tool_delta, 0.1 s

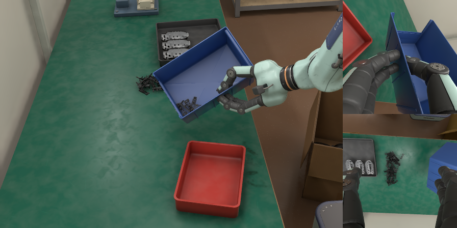R 114 473 1243, 0 100 0, 3 0 -100, 152, tips 0 -92 177, 15 90 178, -15 90 178. L 110 671 929, -75 51 43, -31 -84 45, 0, tips 0 11 176, 15 -8 177, -15 -12 178. Camera 884, -3 62 79, 100 5 0

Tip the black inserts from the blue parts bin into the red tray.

R500500500500500500500 L500481475492495484500t500479489i500509497m500518492
